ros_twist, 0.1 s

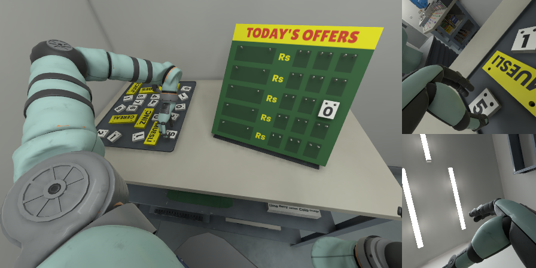R 289 -112 315, 15 44 89, 5 -90 44, 81, tips 13 -10 103, 18 89 104, 3 90 105. L 358 450 38, 0 0 -100, 92 40 0, 42, tips 13 -12 104, 18 -66 106, 3 -67 106. Base. Head 39 42. Camera 140 54 483, 46 47 -75, 62 -78 -10

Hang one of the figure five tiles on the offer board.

right_twist: {linear: {x: 0.000, y: 0.000, z: 0.000}, angular: {x: 0.00, y: 0.00, z: 0.00}}
right_gripper: {position: 0.081}
right_thumb: {thumb_x: 0.000, thumb_y: 0.000, thumb_z: 0.000}
right_index: {index_x: 0.000, index_y: 0.000, index_z: 0.000}
right_middle: {middle_x: 0.000, middle_y: 0.000, middle_z: 0.000}
left_twist: {linear: {x: -0.006, y: -0.004, z: -0.027}, angular: {x: 0.00, y: 0.00, z: 0.00}}
left_gripper: {position: 0.045}
left_thumb: {thumb_x: 0.002, thumb_y: 0.020, thumb_z: -0.004}
left_index: {index_x: 0.000, index_y: -0.029, index_z: 0.000}
left_middle: {middle_x: 0.000, middle_y: -0.030, middle_z: 0.000}
cmd_vel: {linear: {x: 0.000, y: 0.000}, angular: {z: 0.00}}
head: {pan: 0.00, tilt: 0.00}
